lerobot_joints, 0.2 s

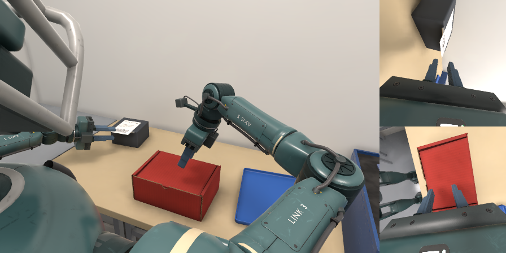R joints 92 27 -80 85 -78 82 -31, 506 -32 154, 0 38 -93, 100 0 0, 44. L joints 47 62 -53 81 -43 24 17, 631 326 93, 78 -57 -25, 17 -19 97, 25. Torso joints 386. Base. Camera -77 -280 561, 83 34 -44, 39 -92 2
{"right_j1.pos": 91.5, "right_j2.pos": 26.9, "right_j3.pos": -80.3, "right_j4.pos": 85.2, "right_j5.pos": -77.9, "right_j6.pos": 81.7, "right_j7.pos": -31.1, "right_grip.pos": 40, "left_j1.pos": 46.6, "left_j2.pos": 62.1, "left_j3.pos": -53.0, "left_j4.pos": 81.2, "left_j5.pos": -42.6, "left_j6.pos": 23.8, "left_j7.pos": 17.4, "left_grip.pos": 23, "t1.pos": 386.2, "forward.pos": 0.0, "left.pos": 0.0, "turn_left.pos": 0.0}

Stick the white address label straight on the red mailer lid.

{"right_j1.pos": 93.4, "right_j2.pos": 25.4, "right_j3.pos": -79.0, "right_j4.pos": 75.4, "right_j5.pos": -76.0, "right_j6.pos": 85.8, "right_j7.pos": -38.5, "right_grip.pos": 3, "left_j1.pos": 38.5, "left_j2.pos": 55.5, "left_j3.pos": -41.9, "left_j4.pos": 74.5, "left_j5.pos": -33.0, "left_j6.pos": 28.7, "left_j7.pos": 6.6, "left_grip.pos": 23, "t1.pos": 386.2, "forward.pos": 0.0, "left.pos": -0.2, "turn_left.pos": 0.0}
